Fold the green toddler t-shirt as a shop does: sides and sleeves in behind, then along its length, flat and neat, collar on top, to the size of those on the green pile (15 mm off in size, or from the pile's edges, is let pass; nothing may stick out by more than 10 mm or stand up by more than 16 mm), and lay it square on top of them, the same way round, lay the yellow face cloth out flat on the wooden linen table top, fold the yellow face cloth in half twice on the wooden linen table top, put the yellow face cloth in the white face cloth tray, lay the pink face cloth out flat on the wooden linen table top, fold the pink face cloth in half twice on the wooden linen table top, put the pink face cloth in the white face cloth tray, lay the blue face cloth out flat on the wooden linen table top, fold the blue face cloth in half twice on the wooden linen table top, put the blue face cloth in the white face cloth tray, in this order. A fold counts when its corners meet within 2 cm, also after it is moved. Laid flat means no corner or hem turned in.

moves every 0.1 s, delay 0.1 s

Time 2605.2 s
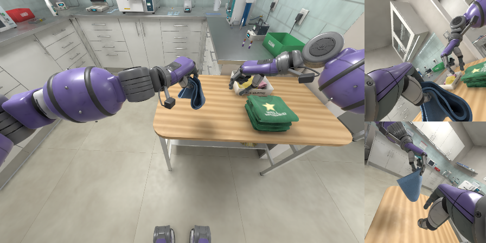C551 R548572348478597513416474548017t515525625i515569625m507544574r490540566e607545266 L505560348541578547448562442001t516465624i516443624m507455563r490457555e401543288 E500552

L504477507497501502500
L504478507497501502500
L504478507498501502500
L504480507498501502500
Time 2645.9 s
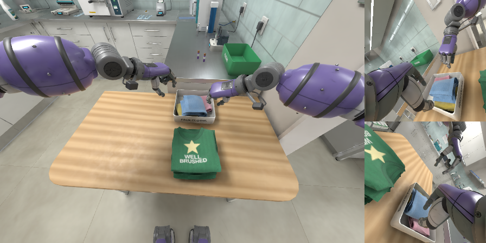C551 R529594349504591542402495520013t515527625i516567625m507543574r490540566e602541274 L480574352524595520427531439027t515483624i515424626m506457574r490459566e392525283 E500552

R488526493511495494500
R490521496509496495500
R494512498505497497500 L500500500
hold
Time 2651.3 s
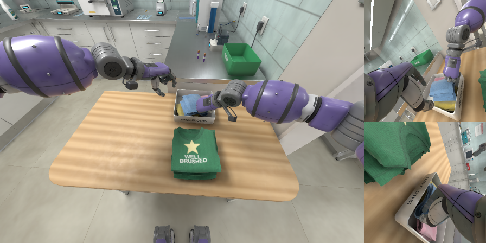C551 R524611356525583550403521515001t515535624i516558626m507544575r490540566e590548285 L480574352524595520427531439027t515483624i515424626m506457574r490459566e392525283 E500552

Rt501504499i501493498m500500498r500500499
Rt500502500i500499500m500500499r501500500
Rt500503499i500499500
Rt500506498i500496498m500500498r500500498
Rt501510497i502491497m500500497r499500497
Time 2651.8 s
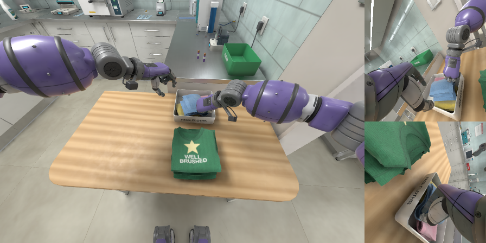C551 R525611356525583550403521515000t515538624i516555625m507544574r491540566e590548285 L480574352524595520427531439027t515483624i515424626m506457574r490459566e392525283 E500552

Rm500500497
Ri501494498m500500497r500500497
Rt500497501i499503501m500500503r500500503
Rt499500501i499500501
Rt500501501
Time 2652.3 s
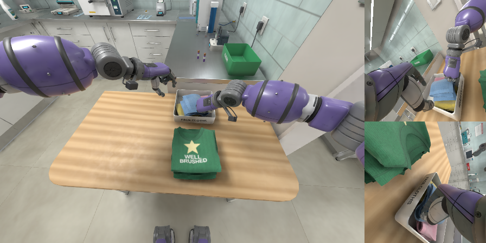C551 R525611356525583550403521515000t515541623i517553624m507544570r490540563e590548285 L480574352524595520427531439027t515483624i515424626m506457574r490459566e392525283 E500552

Rt500503501i500497501
Rt500501500i500498500
R500498498t500495500i499504500
R499496496t500499500i500502500
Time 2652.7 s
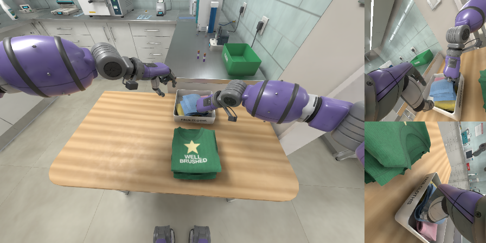C551 R525611356525583550403521515000t515541625i516553626m507544574r490540566e590548285 L480574352524595520427531439027t515483624i515424626m506457574r490459566e392525283 E500552

R499494494t500495500i499505500
R499493493t500499500i500501500
R500493494t500494500i499505500
R500493494t500500499i500501500
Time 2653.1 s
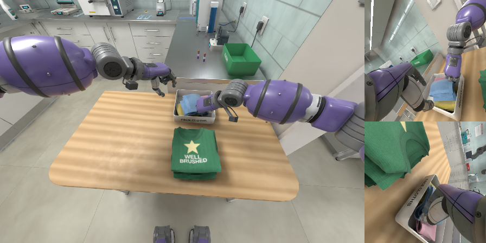C551 R524609354525583550403521515000t515537625i516557626m507544574r490540566e591547284 L480574352524595520427531439027t515483624i515424626m506457574r490459566e392525283 E500552

R497493495497500502500t500496500i499504500
R494492497492499504500t501500500i500500499
R492492499489499506500t500496500i499504500
R492492499488499507500t500499500i500501500
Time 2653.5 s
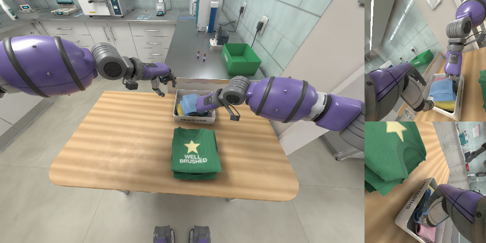C551 R523606352523586546403519513003t515534624i516560625m507544574r490540566e592545284 L480574352524595520427531439027t515483624i515424626m506457574r490459566e392525283 E500552

R493492499488499507500t500497500i500504500
R493491499489499507500t500499500i500501500
R492492499489499507500t500497500i499503500
R492492499489499507500
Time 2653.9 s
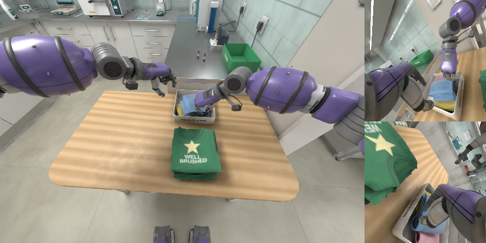C551 R520603351514594531401511509007t515531624i516562625m507544574r490540566e590544286 L480574352524595520427531439027t515483624i515424626m506457574r490459566e392525283 E500552

R492497500489499506500
R492502501490498504500i500501500
R493507501491498503500
R492507502492499503500
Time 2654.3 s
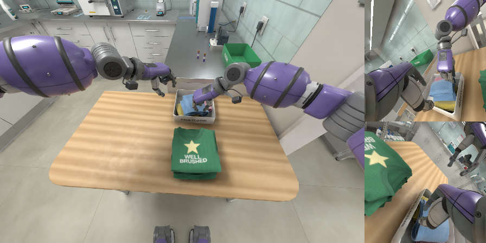C551 R516602350505598517400504507010t515529624i515564625m507544574r490540566e586545289 L480574352524595520427531439027t515483624i515424626m506457574r490459566e392525283 E500552

R492508502493499502500
R492508502492499502500
R494507501494499502500
R497507500
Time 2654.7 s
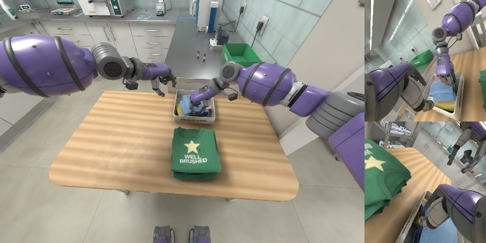C551 R513605351501600506400501504010t515529624i515564625m507544574r490540566e579548292 L480574352524595520427531439027t515483624i515424626m506457574r490459566e392525283 E500552

R500506500
R500506499
R500506500e500499500
R500507500
